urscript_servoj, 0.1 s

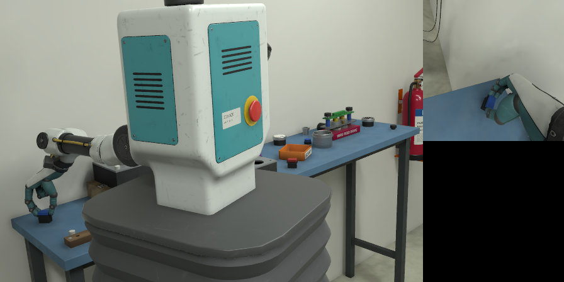R joints 47 -2 44 14 -57 -27, 670 -162 36, 0 0 -100, 91 42 0, 27, tips 15 25 124, 24 67 125, 6 68 125, -10 41 60, -21 40 54. Torso joints 442. Base. Camera -483 611 535, 57 -79 -24, -82 -57 -6
servoj([0.8276, -0.0413, 0.7674, 0.2524, -1.0024, -0.4792])
rq_move(183)
set_thumb([0.015, 0.025, 0.124])
set_index([0.024, 0.067, 0.125])
set_middle([0.006, 0.068, 0.125])
set_ring([-0.010, 0.041, 0.060])
set_little([-0.021, 0.040, 0.054])
set_torso([0.442])
set_base([0.000, 0.000, 0.0000])

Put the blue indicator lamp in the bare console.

servoj([0.8098, -0.0421, 0.8498, 0.2318, -1.0612, -0.4412])
rq_move(223)
set_thumb([0.017, 0.043, 0.119])
set_index([0.023, 0.057, 0.122])
set_middle([0.006, 0.060, 0.123])
set_ring([-0.010, 0.042, 0.059])
set_little([-0.021, 0.041, 0.053])
